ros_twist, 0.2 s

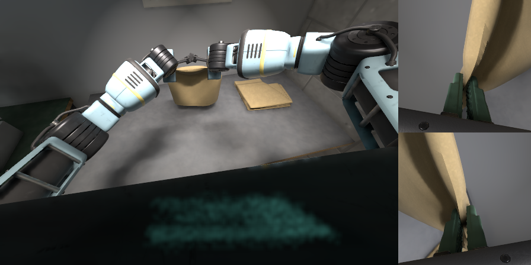R 699 -154 1070, 80 -5 -60, 60 -5 80, 8. L 711 20 1067, 80 -6 -60, -60 5 -80, 7. Base. Head -9 54. Camera 101 -11 1421, 58 -9 -81, -15 -99 0

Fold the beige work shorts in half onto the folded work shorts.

right_twist: {linear: {x: 0.083, y: -0.018, z: 0.003}, angular: {x: 0.02, y: -0.17, z: 0.37}}
right_gripper: {position: 0.004}
left_twist: {linear: {x: 0.022, y: -0.021, z: 0.000}, angular: {x: 0.01, y: -0.21, z: 0.37}}
left_gripper: {position: 0.004}
cmd_vel: {linear: {x: 0.000, y: 0.000}, angular: {z: 0.00}}
head: {pan: 0.00, tilt: 0.00}
